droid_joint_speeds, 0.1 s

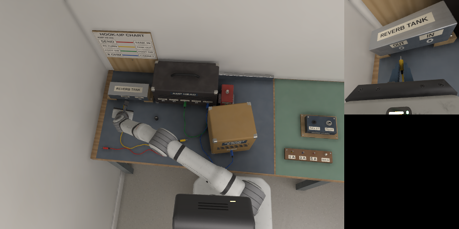R joints -60 76 57 110 -31 127, 554 649 60, 67 21 -71, -3 -95 -31, 11. Torso joints 596. Base. Camera -47 175 1609, 34 11 -93, 7 -99 -10

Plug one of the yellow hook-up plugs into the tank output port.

[0.04, 0.03, -0.06, 0.04, 0.01, -0.08, 1.00, 0.000, 0.000, 0.000, 0.00]
